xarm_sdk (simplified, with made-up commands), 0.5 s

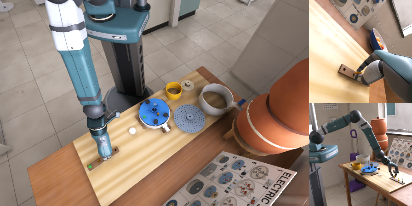R 632 187 58, 11 -17 -98, 84 54 0, 1, tips 15 34 124, 16 57 125, 7 44 71. Base. Camera 732 419 748, -51 -10 -86, -23 97 2
arm.set_servo_cartesian([632.4, 187.3, 57.8, 179.9, 11.5, 122.6])
arm.set_gripper_position(10)
arm.move_thumb(15.4, 34.2, 124.2)
arm.move_index(15.9, 57.1, 125.4)
arm.move_middle(6.5, 43.6, 70.9)
base.move(0.0, 0.0, 0.0)

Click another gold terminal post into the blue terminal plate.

arm.set_servo_cartesian([555.2, 231.4, 170.1, 180.2, 11.5, 129.6])
arm.set_gripper_position(0)
arm.move_thumb(15.4, 40.4, 123.0)
arm.move_index(16.8, 50.2, 123.5)
arm.move_middle(6.6, 43.8, 65.4)
